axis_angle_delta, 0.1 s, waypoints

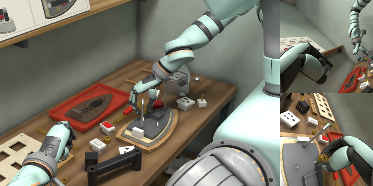R 485 -190 66, 0 0 -100, 75 66 0, 13, tips 12 25 104, 20 52 105, 5 50 105. L 450 131 167, 33 -78 -53, -20 49 -85, 0, tips 18 -37 67, 15 -39 104, 5 -37 62. Base. Camera -43 596 650, 49 -72 -49, -82 -58 3

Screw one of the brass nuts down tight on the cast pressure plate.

right position: 0.0 0.0 -0.1; rotation: -0.03 0.01 -1.00 0.5; gripper: 0.1; thumb: 0.3 1.6 -0.5; index: -0.1 -0.7 -0.3; middle: 0.0 -0.8 -0.4
left position: 0.1 0.0 0.0; rotation: 0.95 0.29 -0.07 0.5; thumb: 0.0 0.0 0.0; index: 0.0 -0.1 0.1; middle: 0.0 0.0 0.0
base: 0.0 0.0 0.0
